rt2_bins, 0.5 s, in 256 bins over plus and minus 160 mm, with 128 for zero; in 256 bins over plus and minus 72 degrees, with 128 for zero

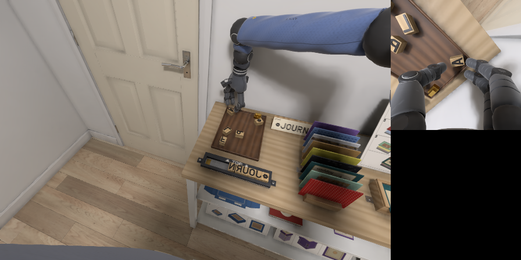R 871 171 62, -1 0 -100, 72 70 0, 41, tips 0 -32 176, 15 32 178, -15 31 178. Base. Camera 130 32 665, 61 29 -73, 43 -90 0

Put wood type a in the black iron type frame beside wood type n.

0 130 127 119 128 128 128 186 128 128 128 128 128 128 128 128 128 128 128 128
